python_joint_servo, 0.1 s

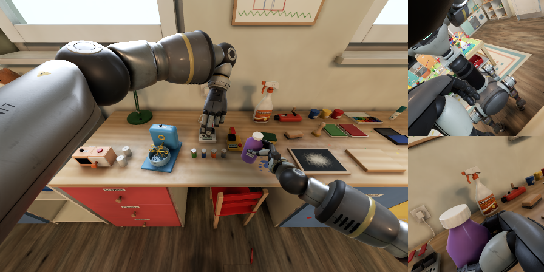R joints 36 57 -44 116 -21 -38 152, 643 -206 135, 64 67 -38, 74 -67 5, 50, tips 13 9 105, 17 72 105, 4 71 105, -11 71 102, -23 73 92. L joints 120 2 -103 57 131 -115 -129, 589 -12 284, -3 9 -100, 99 -16 -4, 52, tips 13 -7 104, 20 -72 106, 5 -71 105, -8 -34 55, -18 -33 50. Torso joints 189. Camera 252 0 552, 74 0 -67, 0 -100 0
right.servo_j([0.624, 0.989, -0.767, 2.022, -0.367, -0.670, 2.656])
right.gripper.move(0.050)
right.move_thumb(0.013, 0.009, 0.105)
right.move_index(0.017, 0.072, 0.105)
right.move_middle(0.004, 0.071, 0.105)
right.move_ring(-0.011, 0.071, 0.102)
right.move_little(-0.023, 0.073, 0.092)
left.servo_j([2.097, 0.029, -1.795, 0.999, 2.290, -2.013, -2.253])
left.gripper.move(0.052)
left.move_thumb(0.013, -0.007, 0.104)
left.move_index(0.020, -0.072, 0.106)
left.move_middle(0.005, -0.071, 0.105)
left.move_ring(-0.008, -0.034, 0.055)
left.move_little(-0.018, -0.033, 0.050)
torso.move(0.189)

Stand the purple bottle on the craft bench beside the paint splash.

right.servo_j([0.550, 0.979, -0.640, 1.966, -0.360, -0.662, 2.631])
right.gripper.move(0.035)
right.move_thumb(0.016, 0.047, 0.094)
right.move_index(0.017, 0.049, 0.101)
right.move_middle(0.004, 0.060, 0.103)
right.move_ring(-0.010, 0.066, 0.102)
right.move_little(-0.023, 0.074, 0.092)
left.servo_j([2.094, 0.028, -1.796, 0.996, 2.289, -2.013, -2.255])
left.move_thumb(0.014, -0.007, 0.104)
left.move_index(0.019, -0.072, 0.105)
